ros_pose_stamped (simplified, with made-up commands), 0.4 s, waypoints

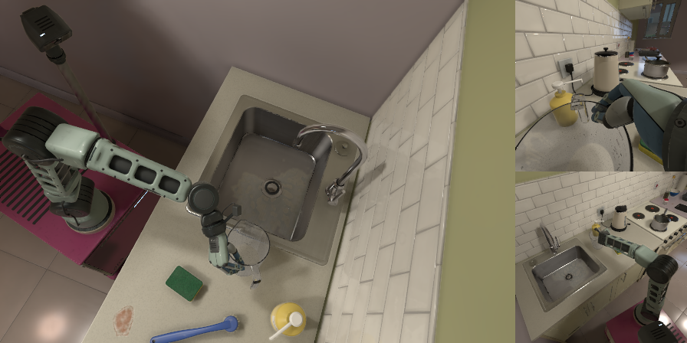R 919 -1 1104, 71 10 -70, 27 -95 15, 0, tips 13 34 104, 19 44 106, 4 44 105, -10 40 102, -23 41 92. Camera 932 -141 1997, -12 41 -90, 85 51 12
pose: {position: {x: 0.9190, y: -0.0008, z: 1.1039}, orientation: {x: 0.907, y: 0.157, z: 0.390, w: 0.014}}
gripper: {position: 0.0000}
thumb: {thumb_x: 0.0130, thumb_y: 0.0344, thumb_z: 0.1042}
index: {index_x: 0.0185, index_y: 0.0445, index_z: 0.1061}
middle: {middle_x: 0.0041, middle_y: 0.0442, middle_z: 0.1047}
ring: {ring_x: -0.0100, ring_y: 0.0399, ring_z: 0.1018}
little: {little_x: -0.0230, little_y: 0.0406, little_z: 0.0916}

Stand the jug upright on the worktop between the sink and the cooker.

pose: {position: {x: 0.9195, y: -0.0479, z: 1.0864}, orientation: {x: 0.912, y: 0.134, z: 0.387, w: -0.021}}
thumb: {thumb_x: 0.0127, thumb_y: 0.0630, thumb_z: 0.0882}
index: {index_x: 0.0155, index_y: 0.0248, index_z: 0.0965}
middle: {middle_x: 0.0041, middle_y: 0.0399, middle_z: 0.1033}
ring: {ring_x: -0.0089, ring_y: 0.0338, ring_z: 0.0987}
little: {little_x: -0.0226, little_y: 0.0404, little_z: 0.0913}
